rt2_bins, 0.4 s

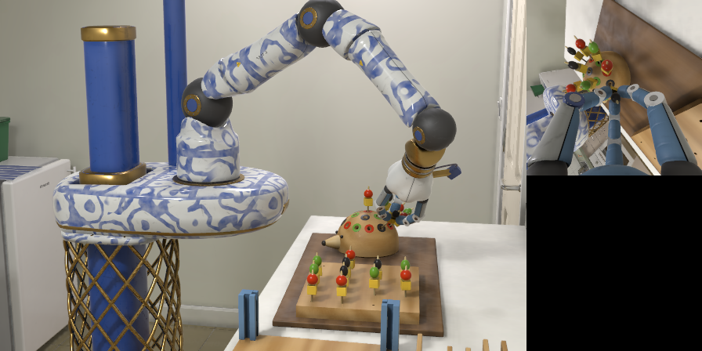R 477 -122 110, -29 59 -76, -7 -80 -60, 12, tips 0 -13 147, 13 7 147, -12 8 147. Base. Camera 558 -1656 503, -22 96 -20, 98 22 -1

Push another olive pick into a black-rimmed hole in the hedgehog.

0 124 133 123 127 130 129 255 128 128 128 128 128 128 128 128 128 128 128 128
